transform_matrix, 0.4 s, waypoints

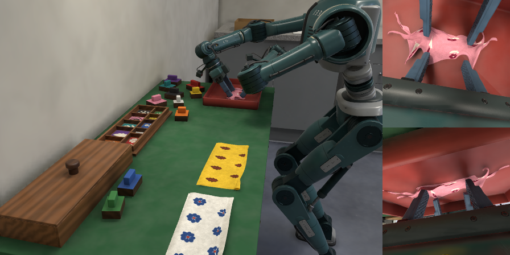R 424 8 22, -57 -1 -82, 2 -100 0, 71. L 367 5 22, 59 1 -81, -1 -100 -1, 62. Base. Camera 218 1477 490, 23 -89 -40, -97 -25 0
right matrix: 0.824 0.022 -0.566 0.424 0.019 -1.000 -0.012 0.008 -0.567 -0.001 -0.824 0.022; gripper: 0.071
left matrix: 0.808 -0.006 0.589 0.367 -0.013 -1.000 0.008 0.005 0.589 -0.014 -0.808 0.022; gripper: 0.062
base: 0.000 0.000 0.000

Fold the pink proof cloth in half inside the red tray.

right matrix: 0.840 0.011 -0.542 0.429 0.014 -1.000 0.000 0.004 -0.542 -0.007 -0.840 -0.001
left matrix: 0.845 0.002 0.535 0.366 0.001 -1.000 0.002 0.005 0.535 -0.001 -0.845 0.007
